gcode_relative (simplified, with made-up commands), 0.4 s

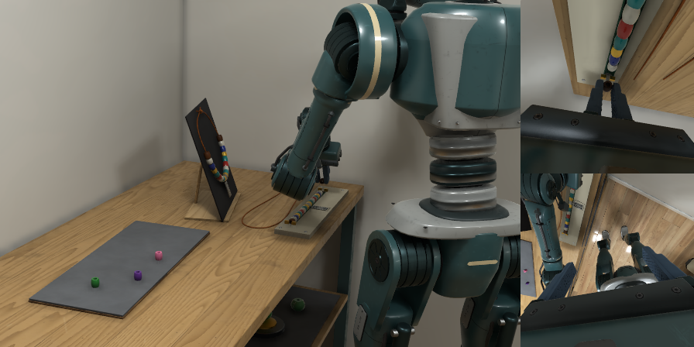R 284 49 361, 0 0 -100, 0 -100 0, 110. L 512 107 56, 40 -29 -87, 57 82 -1, 15. Base. Camera -1216 732 601, 93 -24 -28, -24 -97 4

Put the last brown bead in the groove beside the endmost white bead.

T2 G91 G1 X0.2 Y0.4 Z-0.6 A-0.1 B-0.1 C0.0 S12.5
